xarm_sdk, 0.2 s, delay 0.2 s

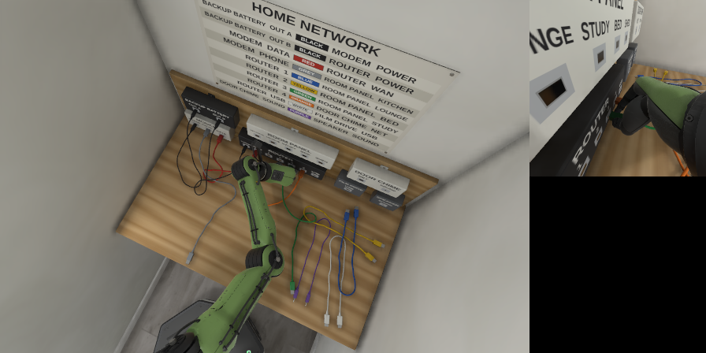R 404 -690 872, 24 -43 -87, -83 -55 4, 1, tips 12 38 122, 15 62 126, 7 45 62, -11 44 55. Base. Camera 96 -395 2063, 26 -17 -95, -55 -84 -1
arm.set_servo_cartesian([403.8, -689.7, 871.9, 177.5, -29.3, -55.4])
arm.set_gripper_position(7)
arm.move_thumb(12.3, 37.5, 122.1)
arm.move_index(15.2, 61.5, 126.0)
arm.move_middle(6.7, 45.2, 62.1)
arm.move_ring(-10.8, 43.7, 55.3)
base.move(0.0, 0.0, 0.0)

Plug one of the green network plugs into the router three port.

arm.set_servo_cartesian([408.6, -693.0, 872.5, 178.0, -29.9, -55.1])
arm.set_gripper_position(0)
arm.move_thumb(19.0, 66.1, 107.6)
arm.move_index(22.9, 24.2, 106.4)
arm.move_ring(-10.3, 43.1, 55.4)
